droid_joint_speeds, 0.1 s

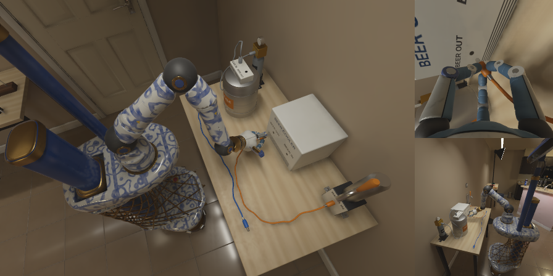R joints 0 48 -23 123 -41 -54 -135, 603 -87 908, 80 17 -58, -61 21 -77, 13, tips 0 -13 145, 14 5 146, -15 6 145. Torso joints 587. Base. Camera 297 -464 1760, 7 49 -87, 93 -34 -11

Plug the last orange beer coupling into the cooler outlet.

[0.00, 0.00, 0.00, 0.00, 0.00, 0.00, 0.00, 1.00, 0.000, 0.000, 0.000, 0.000, 0.000, 0.000, 0.000, 0.000, 0.000, 0.000, 0.000, 0.000, 0.00]
